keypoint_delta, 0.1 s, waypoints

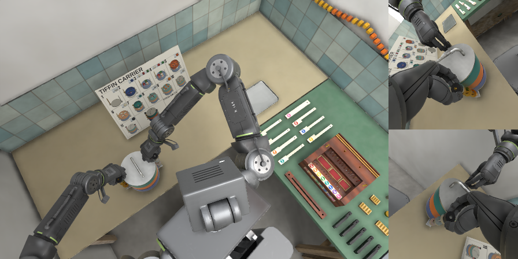R -166 1057 307, 10 99 8, -79 13 -60, 21, tips 13 23 104, 21 56 106, 5 57 105, -9 35 47, -18 35 43. L -306 1057 208, -8 99 -10, -63 -13 -76, 20, tips 14 -22 104, 21 -54 106, 5 -55 105, -8 -36 47, -18 -35 43. Base. Camera 2026, 0 93 37, 100 0 0

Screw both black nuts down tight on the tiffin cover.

R497501506499501469513497506t501510498i498494498m500496499r500500500l501499501 L502499496496502527491499492t498490498i498507498m500506498r500499500l500499500 B500500500
